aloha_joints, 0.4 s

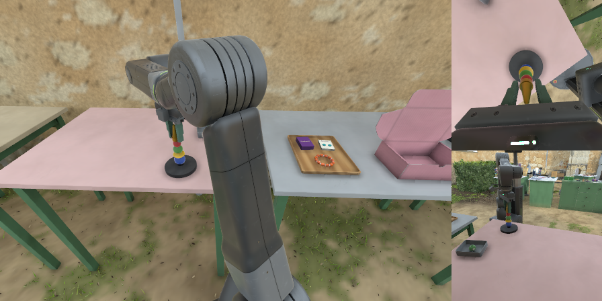R joints -60 30 63 0 89 75, 378 423 144, -1 -1 -100, -26 -96 1, 35. Torso joints 273. Base. Camera -89 36 510, 74 31 -59, 39 -92 0
[-1.047, 0.518, 1.091, 0.005, 1.547, 1.313, 0.32, 0.273, 0.000, 0.000, 0.000]

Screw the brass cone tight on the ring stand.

[-1.048, 0.518, 1.091, 0.004, 1.546, 0.489, 0.32, 0.273, 0.000, 0.000, 0.000]
